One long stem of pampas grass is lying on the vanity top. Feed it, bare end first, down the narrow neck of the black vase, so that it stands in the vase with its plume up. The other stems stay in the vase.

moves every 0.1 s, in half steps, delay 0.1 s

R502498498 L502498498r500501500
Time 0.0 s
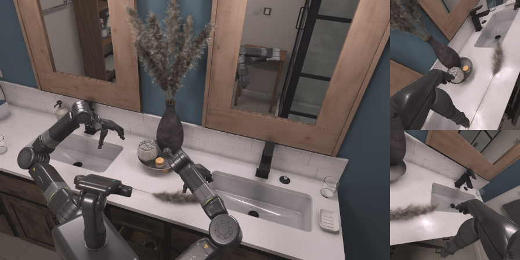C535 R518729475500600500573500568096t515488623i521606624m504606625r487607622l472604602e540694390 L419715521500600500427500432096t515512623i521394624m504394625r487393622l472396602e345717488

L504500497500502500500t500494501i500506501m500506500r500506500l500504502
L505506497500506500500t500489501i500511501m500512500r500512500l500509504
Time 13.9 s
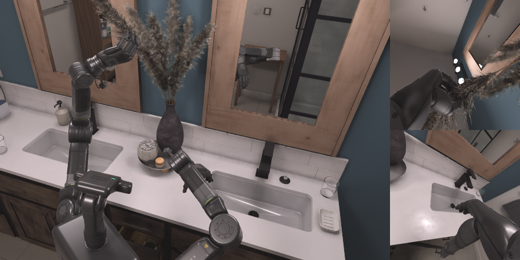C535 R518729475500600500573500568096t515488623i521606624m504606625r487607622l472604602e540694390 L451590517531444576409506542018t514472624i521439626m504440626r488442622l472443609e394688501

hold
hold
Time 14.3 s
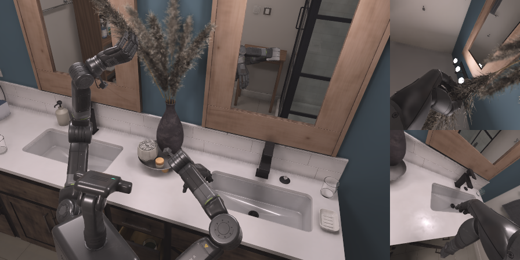C535 R518729475500600500573500568096t515488623i521606624m504606625r487607622l472604602e540694390 L451590517530443576409506541018t514472624i521439626m504440626r488442622l472443609e394688502

L501498494
hold
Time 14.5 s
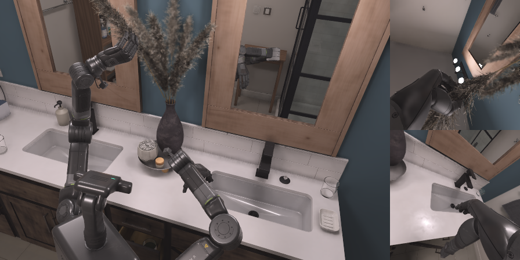C535 R518729475500600500573500568096t515488623i521606624m504606625r487607622l472604602e540694390 L451590517531443576409506541018t515472624i521439626m504440626r488442622l472443609e394688502

hold
hold
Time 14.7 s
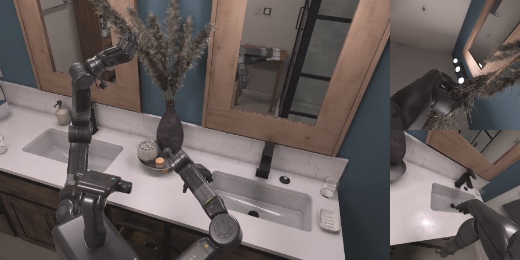C535 R518729475500600500573500568096t515488623i521606624m504606625r487607622l472604602e540694390 L451590517531443576409506541018t515472624i521439626m504440626r488442622l472443609e394688502

L502500500498502498500
L506502507496504499500
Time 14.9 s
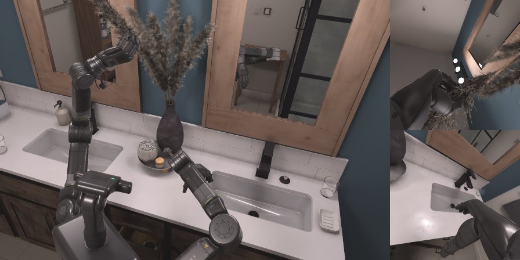C535 R518729475500600500573500568096t515488623i521606624m504606625r487607622l472604602e540694390 L451590517531443577409506541018t515472624i521439626m504440626r488442622l472443609e394689502

L510506518496504499500
L513510526496502499500
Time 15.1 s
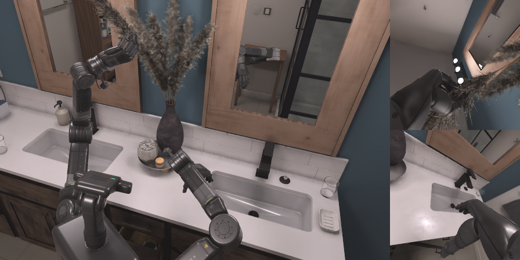C535 R518729475500600500573500568096t515488623i521606624m504606625r487607622l472604602e540694390 L453591520532445577410508543018t515472624i521439626m504440626r488442622l472443609e395689502

L514512530494500501500
L514510530494498501500
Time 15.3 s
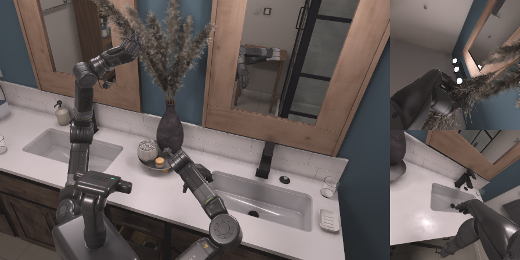C535 R518729475500600500573500568096t515488623i521606624m504606625r487607622l472604602e540694390 L454593524532447579410508542018t515472624i521439626m504440626r488442622l472443609e395690503

L514506530494498501500
L514506530494496501500e502500500
